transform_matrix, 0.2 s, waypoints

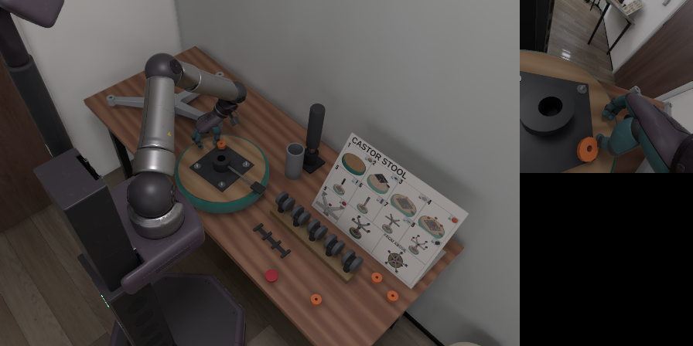R 438 297 91, 0 0 -100, -89 46 0, 35, tips 15 26 124, 24 76 125, 6 76 125, -10 40 66, -22 39 59. Base. Camera -193 -673 1307, 43 47 -77, 74 -67 1
matrix: -0.456 -0.890 0.002 0.438 -0.890 0.456 0.000 0.297 -0.001 -0.001 -1.000 0.091; gripper: 0.035; thumb: 0.015 0.026 0.124; index: 0.024 0.076 0.125; middle: 0.006 0.076 0.125; ring: -0.010 0.040 0.066; little: -0.022 0.039 0.059
base: 0.000 0.000 0.000

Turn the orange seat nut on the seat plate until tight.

matrix: -0.452 -0.892 0.004 0.467 -0.892 0.452 -0.002 0.285 0.000 -0.004 -1.000 0.111; gripper: 0.042; thumb: 0.015 0.018 0.124; index: 0.024 0.078 0.125; ring: -0.010 0.040 0.065; little: -0.021 0.039 0.059
